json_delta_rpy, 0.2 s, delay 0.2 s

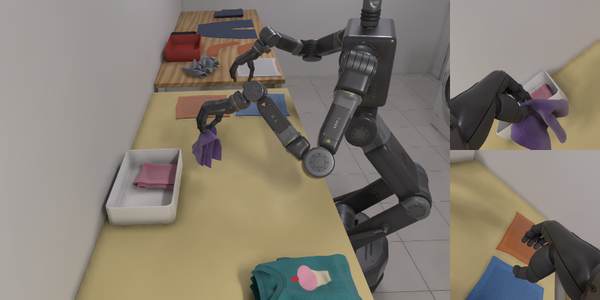R 513 -135 183, 8 3 -100, 93 36 9, 50, tips 15 14 124, 21 80 125, 4 79 125, -13 80 122, -28 82 109. L 493 377 198, 38 15 -91, -87 -26 -41, 2, tips 13 -36 124, 22 -52 126, 4 -54 128, -13 -48 122, -28 -49 109. Base. Camera 32 1433 823, 29 -80 -53, -94 -33 -3

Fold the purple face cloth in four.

{"left": {"position": {"x": 8.2, "y": 11.2, "z": -3.2}, "rotation": {"roll": -0.9, "pitch": 0.5, "yaw": 0.9}, "grip": 0.00}}
